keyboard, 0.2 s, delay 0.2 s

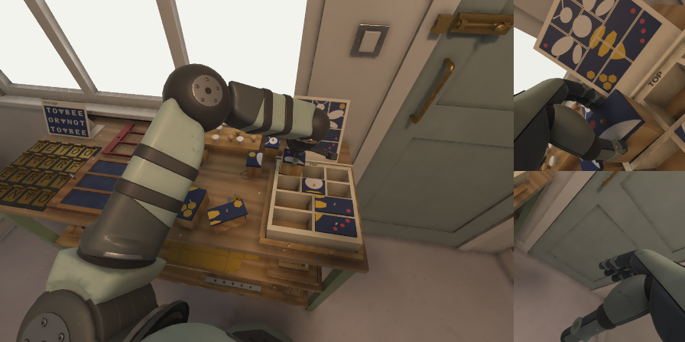R 484 369 104, 0 100 0, 44 0 90, 81, tips 13 -10 103, 18 89 104, 3 90 105, -11 90 102. L 120 490 493, -9 99 7, -16 5 -99, 49, tips 12 -9 105, 20 -70 105, 6 -70 105, -8 -36 47. Base. Head 26 49. Camera 631, 0 75 66, 100 0 0

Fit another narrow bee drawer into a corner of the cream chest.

L> a3 f5 w1 k1 l1 x15 thumb 0 3 1 index 0 -2 1
